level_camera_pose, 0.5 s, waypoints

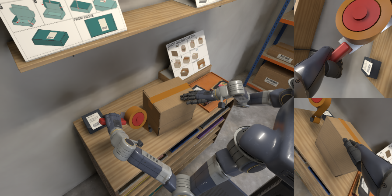R 284 726 656, -12 99 6, -87 -13 48, 30, tips 55 104 75, 27 144 97, 5 153 102, -18 144 99, -40 123 85. L -195 686 522, -64 64 43, -10 48 -87, 0, tips 15 -62 97, 20 -37 72, 5 -34 66, -9 -31 66, -21 -31 78. Base. Camera 932, 0 70 71, 100 0 0
R571681414488599506413487548030t500500500i500500500m500500500r500500500l500500500 L451672381436564543490548413000t500500500i500500500m500500500r500500500l500500500 B500500500

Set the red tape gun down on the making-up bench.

R571684414493600503412492548015i500501498m502484515r500503494 L462696361455589500539520410000t505482473i500503496m502492503r500500495l501501499
